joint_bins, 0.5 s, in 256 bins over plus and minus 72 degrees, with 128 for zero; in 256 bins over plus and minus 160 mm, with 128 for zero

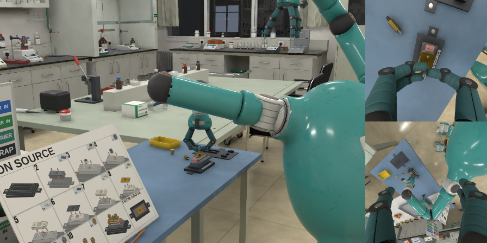R joints 163 35 -51 68 132 -115 -91, 283 64 507, -3 26 -97, -99 -14 -1, 126, tips 0 -75 146, 12 74 147, -12 74 147. L joints 121 103 -93 129 -80 79 -78, 395 323 68, 0 0 -100, -62 -78 0, 2, tips 0 11 129, 12 -5 129, -12 -11 131. Torso joints 369. Base. Camera -1019 911 567, 91 -33 -24, -35 -94 -1

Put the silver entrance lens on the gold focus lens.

128 128 128 128 128 128 128 255 128 128 128 128 128 128 128 128 128 127 127 128 129 125 128 131 0 128 128 128 128 128 128 128 128 128 128 128 128 128
